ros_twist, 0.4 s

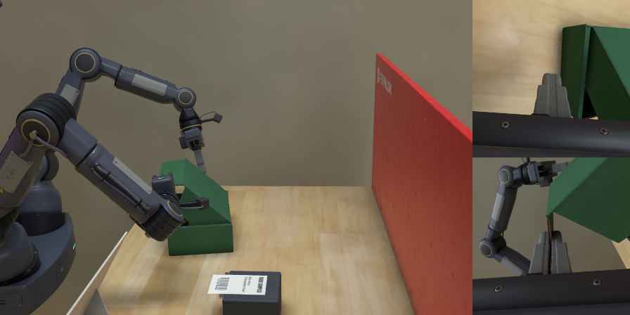R 473 -97 183, 0 100 1, 11 1 -99, 2. L 558 201 123, 19 -38 -91, -7 -93 37, 0. Base. Camera 572 -1427 649, 5 96 -29, 100 -7 -4

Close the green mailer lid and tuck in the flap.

right_twist: {linear: {x: -0.006, y: 0.000, z: -0.078}, angular: {x: -0.01, y: -1.41, z: 0.00}}
right_gripper: {position: 0.000}
left_twist: {linear: {x: 0.181, y: -0.018, z: -0.012}, angular: {x: -0.09, y: 0.44, z: -0.01}}
left_gripper: {position: 0.000}
cmd_vel: {linear: {x: 0.000, y: 0.000}, angular: {z: 0.000}}
